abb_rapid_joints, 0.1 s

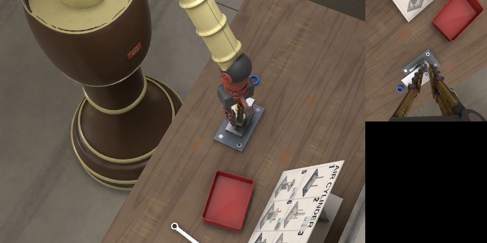R joints -2 27 37 85 0 31 -156, 607 16 142, 0 0 -100, -37 -93 0, 19. Torso joints 412. Camera 1104 -602 1767, -34 28 -90, 75 66 -8
MoveAbsJ [-1.6,26.6,37.3,84.6,-0.3,31.1,-156.2], vmax, fine, tool0;
g_MoveTo 18.7;
Set_torso [412.0];

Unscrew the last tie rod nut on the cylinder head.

MoveAbsJ [-1.3,26.4,37.5,84.9,-0.1,30.9,-127.6], vmax, fine, tool0;
g_MoveTo 28.6;
